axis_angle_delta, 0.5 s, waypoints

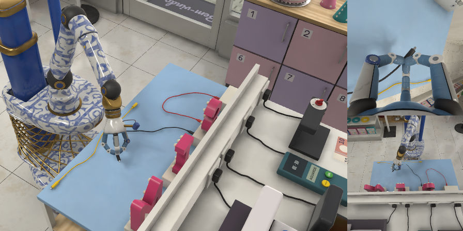R 514 -197 64, 38 -42 -83, -36 -89 29, 1, tips 0 -10 133, 7 3 129, -6 6 133. Base. Camera 1065 -895 1225, -30 62 -72, 86 50 8

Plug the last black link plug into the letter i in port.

position: 8.4 9.6 -0.4; rotation: -0.04 -0.08 1.00 31.0; gripper: 0.0; thumb: 0.0 1.0 -0.7; index: -0.8 -0.4 -0.6; middle: 1.3 -1.0 -1.1
base: 0.0 0.0 0.0
